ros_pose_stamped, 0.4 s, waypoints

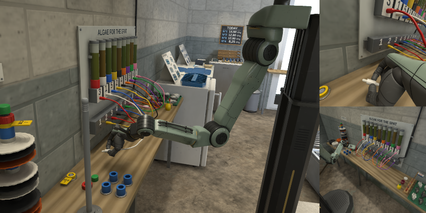R 684 227 830, 45 19 -87, 53 -84 10, 2, tips 22 39 128, 25 67 131, 8 54 76, -14 52 68. Camera 252 1183 1400, 20 -93 -31, -97 -23 5
pose: {position: {x: 0.6843, y: 0.2268, z: 0.8300}, orientation: {x: -0.926, y: -0.281, z: -0.252, w: 0.023}}
gripper: {position: 0.0022}
thumb: {thumb_x: 0.0218, thumb_y: 0.0393, thumb_z: 0.1285}
index: {index_x: 0.0245, index_y: 0.0672, index_z: 0.1309}
middle: {middle_x: 0.0081, middle_y: 0.0539, middle_z: 0.0757}
ring: {ring_x: -0.0135, ring_y: 0.0519, ring_z: 0.0676}

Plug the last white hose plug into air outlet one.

pose: {position: {x: 0.7026, y: 0.2103, z: 0.8678}, orientation: {x: -0.948, y: -0.166, z: -0.259, w: -0.077}}
gripper: {position: 0.0000}
thumb: {thumb_x: 0.0238, thumb_y: 0.0493, thumb_z: 0.1245}
index: {index_x: 0.0260, index_y: 0.0589, index_z: 0.1258}
middle: {middle_x: 0.0081, middle_y: 0.0539, middle_z: 0.0756}
ring: {ring_x: -0.0135, ring_y: 0.0520, ring_z: 0.0677}
